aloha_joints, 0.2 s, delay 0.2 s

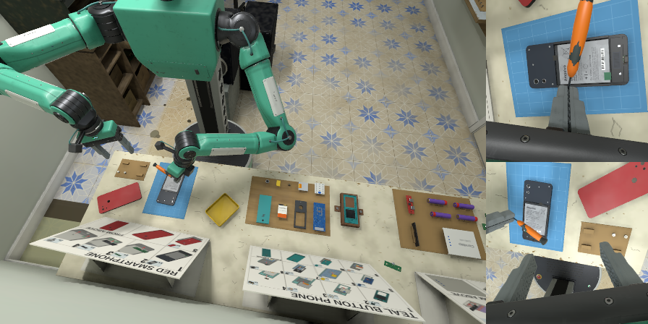R joints 95 43 -90 117 -87 79 59, 514 -121 1046, 7 19 -98, 26 -95 -17, 78. L joints 41 28 -52 116 -129 90 -47, 521 48 896, 20 -34 -92, -90 31 -31, 1. Torso joints 658. Base. Camera 877 368 1751, -48 -8 -88, -14 99 -2
[0.711, 0.491, -0.909, 2.019, -2.256, 1.570, -0.820, 0.01, 1.657, 0.758, -1.579, 2.049, -1.510, 1.383, 1.033, 0.71, 0.658, 0.000, 0.000, 0.000]

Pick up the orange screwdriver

[0.519, 0.423, -0.715, 2.068, -2.363, 1.483, -0.266, 0.03, 1.659, 0.588, -1.502, 1.837, -1.284, 1.438, 0.843, 0.61, 0.659, 0.000, 0.000, 0.000]
